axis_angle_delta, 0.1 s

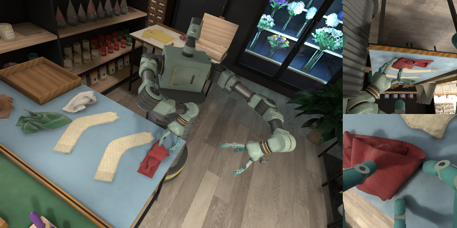R 415 -100 28, 36 -47 -80, -49 64 -60, 71, tips 0 -44 147, 37 22 147, -38 22 147. L 564 209 147, -22 -57 -79, 95 6 -30, 142, tips 0 82 147, 71 -41 146, -71 -41 147. Base. Camera 1064 -312 857, -72 22 -66, 11 97 21

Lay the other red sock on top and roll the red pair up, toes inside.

right position: 0.4 -0.8 -0.2; rotation: 0.72 0.70 0.00 3.0; gripper: 6.6; thumb: 0.0 0.4 0.0; index: -0.4 -0.2 0.0; middle: 0.4 -0.2 0.0
left position: 0.0 0.0 0.0
base: 0.0 0.0 0.0
